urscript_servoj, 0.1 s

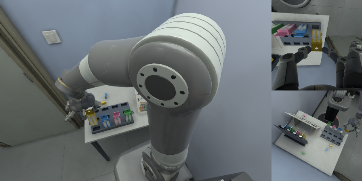R joints -14 3 21 125 -21 47 -54, 443 236 244, 22 5 -97, 11 99 8, 34, tips 0 -31 176, 30 113 167, 0 27 178, -30 108 169. Torso joints 752. Base. Head -23 49. Camera 11 126 819, 60 -26 -75, -39 -92 0
servoj([-0.2382, 0.0452, 0.3724, 2.1889, -0.3718, 0.8171, -0.9426])
rq_move(198)
set_thumb([0.000, -0.031, 0.176])
set_index([0.030, 0.113, 0.167])
set_middle([0.000, 0.027, 0.178])
set_ring([-0.030, 0.108, 0.169])
set_torso([0.752])
set_base([0.000, 0.000, 0.0000])
set_head([-0.4042, 0.8536])

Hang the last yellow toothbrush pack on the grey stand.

servoj([-0.1722, 0.0638, 0.3210, 2.1347, -0.3504, 0.8525, -1.0907])
rq_move(223)
set_thumb([0.000, -0.028, 0.175])
set_index([0.030, 0.115, 0.166])
set_middle([0.000, 0.023, 0.176])
set_head([-0.4023, 0.8544])
